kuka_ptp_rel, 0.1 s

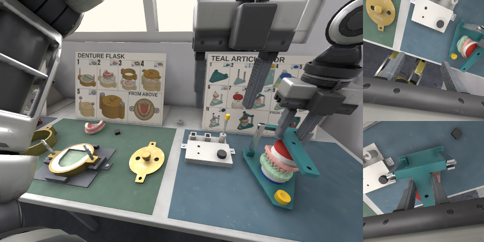R joints 114 30 -93 94 112 -98 57, 434 -108 134, -1 0 -100, 12 -99 0, 30. L joints 130 23 -87 98 130 -102 103, 325 49 237, 0 0 -100, 38 -93 0, 72. Torso joints 236. Base. Camera 121 36 327, 75 33 -57, 40 -91 0

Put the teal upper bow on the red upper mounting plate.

R: PTP_REL {A1 -0.25, A2 0.10, A3 -0.10, A4 0.24, A5 -0.23, A6 0.25, A7 0.06}
R: GRIP(1.5)
